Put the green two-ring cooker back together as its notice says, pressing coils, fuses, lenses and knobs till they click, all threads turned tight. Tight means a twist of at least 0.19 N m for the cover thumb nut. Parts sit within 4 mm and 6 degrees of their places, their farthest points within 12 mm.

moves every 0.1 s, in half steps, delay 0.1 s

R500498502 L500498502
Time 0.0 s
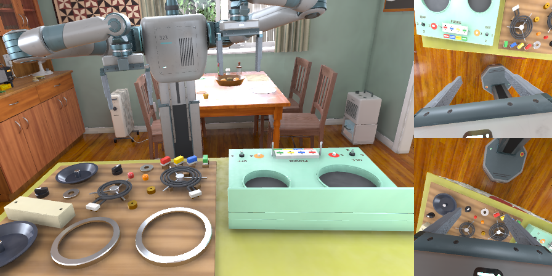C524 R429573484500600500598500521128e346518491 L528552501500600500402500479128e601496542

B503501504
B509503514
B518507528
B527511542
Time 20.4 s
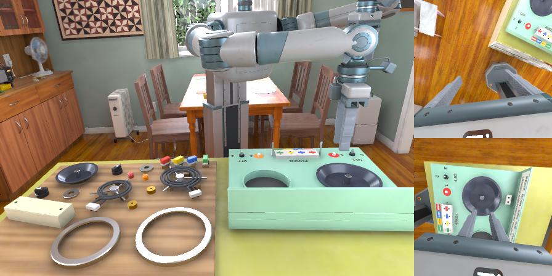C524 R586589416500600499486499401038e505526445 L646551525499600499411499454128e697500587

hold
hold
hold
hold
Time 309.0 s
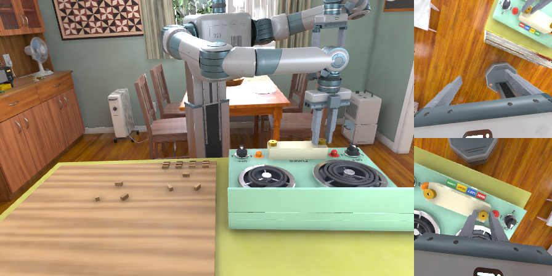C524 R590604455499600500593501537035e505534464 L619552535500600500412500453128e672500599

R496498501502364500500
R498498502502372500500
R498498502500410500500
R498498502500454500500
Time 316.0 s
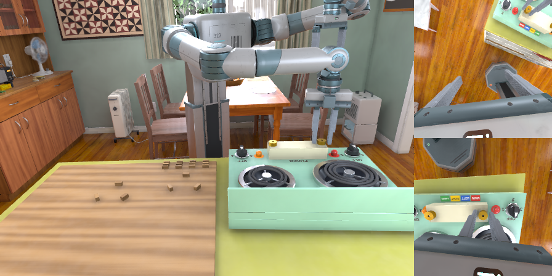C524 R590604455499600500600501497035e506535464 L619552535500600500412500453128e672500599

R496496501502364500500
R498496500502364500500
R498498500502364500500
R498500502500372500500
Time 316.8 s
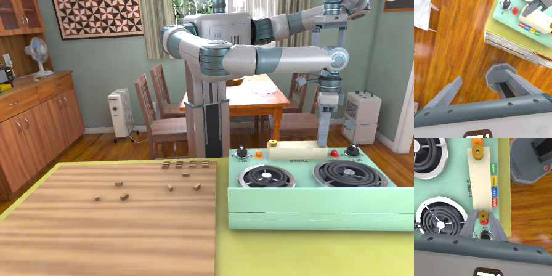C524 R590604455499600500527500596035e506533464 L619552535500600500412500453128e672500599

hold
R496498501500546500486
R496498501498592500500
R496498501498624500500
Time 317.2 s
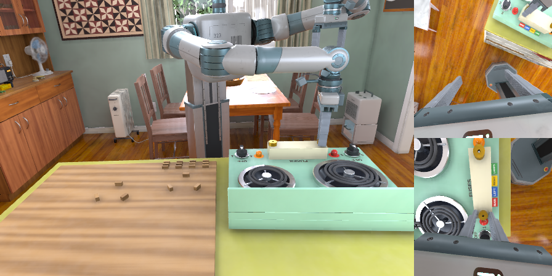C524 R590604455499600500540500592026e506533464 L620552535500600500412500453128e672500599

R496498501498634500500
R496498501498636500500e508514503
R496498501498636500500
R496498501498636500500
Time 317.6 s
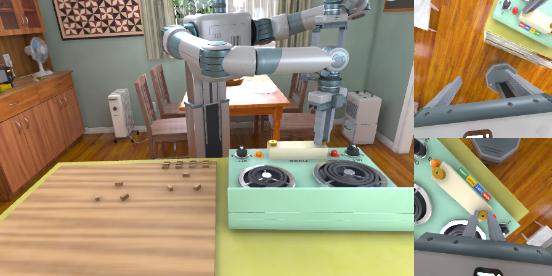C524 R590604455499600500594501535026e505534464 L620552535500600500412500453128e672500599

R496498501498636500500
R496498501498636500500
R496496501498636500500
R496496501498636498500
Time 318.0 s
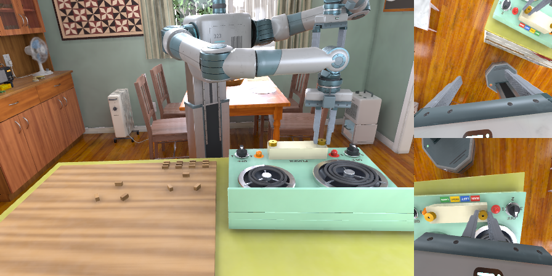C524 R590604455499600500589501454026e506536464 L620552535500600500412500453128e672500599

R496496501498636498500
R496496501498636498500
R496496501498636500500
R496496501498636500500e509516506
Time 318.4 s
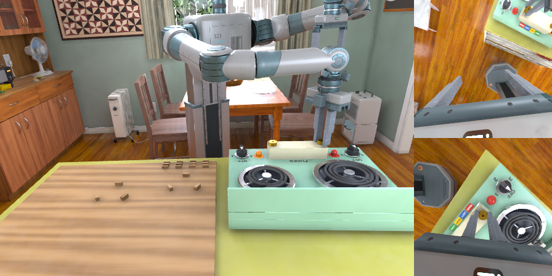C524 R590604455499600500527500404026e505537464 L620552535500600500412500453128e672500599

R496496501498630500500
R496496501498606500500
R496496501498576500500
R496496501498556500500
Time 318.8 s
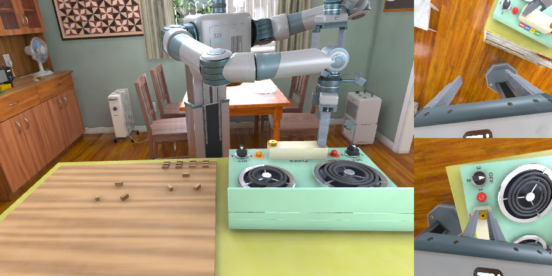C524 R590604455500600500456500410026e505540465 L619552535500600500412500453128e672500599

R496496501500548500500
R496496501500546500500
R496496501500550500500
R496496501500574500500
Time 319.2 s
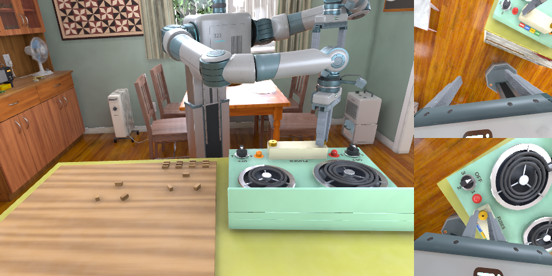C524 R590604455500600500431500428026e505540465 L620552535500600500412500453128e672500599

R496496501498604500500
R496496501498624500500
R496496501498632500500
R496496501500636500500
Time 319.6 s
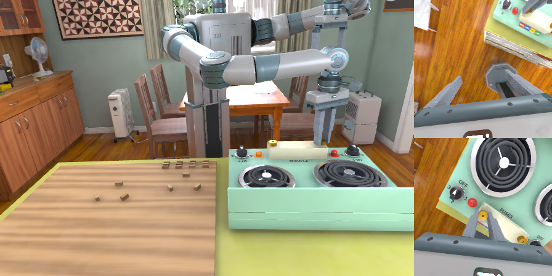C524 R590604455500600500402500481026e505542465 L620552535500600500412500453128e672500599

R496496501500636500500
R496496501498636500500
R496496501498636500500e511520508
R496496501498636500500
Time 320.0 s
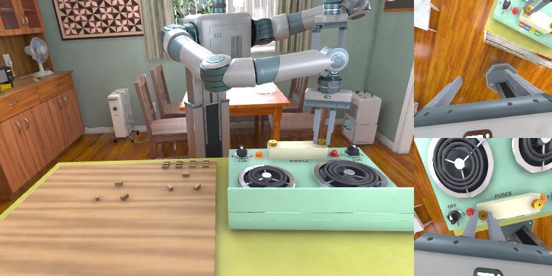C524 R590604455499600500420499559026e506545466 L620552535500600500412500453128e672500599

R496496501498628500500
R496496501498590500500
R496496501500546500500
R498496502500516500500
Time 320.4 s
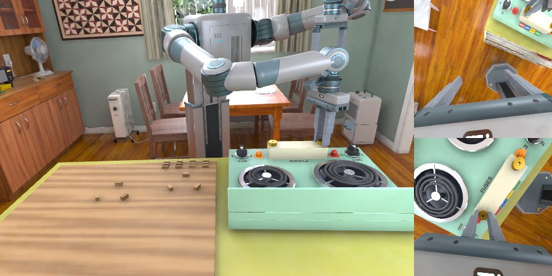C524 R590604455499600500475500597026e506548467 L620552535500600500412500453128e672500599

hold
hold
R496496501500454500510
R496496501500408500509
